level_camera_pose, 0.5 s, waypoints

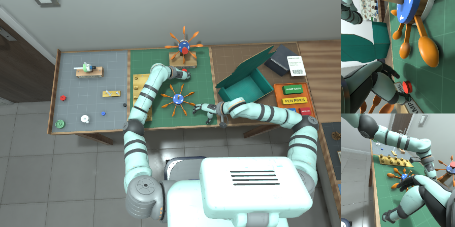R 146 898 232, -25 92 -29, -76 0 65, 66, tips 12 0 104, 18 79 106, 4 79 106. L 70 940 493, 20 75 64, -96 0 29, 30, tips 13 -10 105, 13 -68 105, 5 -37 62. Base. Camera 967, 0 96 27, 100 0 0
R536725308475592471424500565066t500500500i500500500m500500500 L517735373520575564404500529030t500500500i500500500m500500500 B500500500

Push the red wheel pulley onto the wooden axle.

R537725308475592470424500565067 L518739377519575564404500529017t500491500i500507500
